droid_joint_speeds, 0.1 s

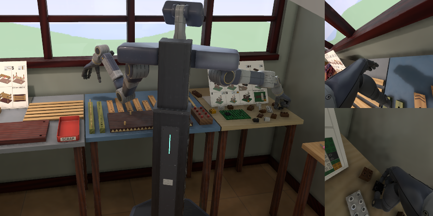R joints 50 77 -105 25 71 -43 46, 600 -636 1, 0 0 -100, 56 -83 0, 16, tips 17 25 106, 17 67 108, 6 44 67, -10 40 59, -21 40 54. L joints 34 48 16 90 -19 -98 3, 434 579 167, 0 0 -100, -50 -87 0, 96, tips 15 12 123, 21 -106 124, 4 -106 125, -13 -107 122, -28 -104 102. Torso joints 524. Base. Camera -1414 -142 804, 91 13 -39, 16 -99 3

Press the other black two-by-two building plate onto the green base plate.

[0.46, 0.23, -0.07, 0.97, -0.16, -0.10, 0.14, 0.88, 0.000, 0.000, 0.000, 0.000, 0.000, 0.000, 0.000, 0.000, 0.000, 0.000, 0.000, 0.000, 0.000, 0.000, 0.000, 0.00, 0.00, 0.00, 0.00, 0.00, 0.00, 0.00, 0.00, 0.000, 0.000, 0.000, 0.000, 0.000, 0.000, 0.000, 0.000, 0.000, 0.000, 0.000, 0.000, 0.000, 0.000, 0.000, 0.000, 0.000, 0.000, 0.00]
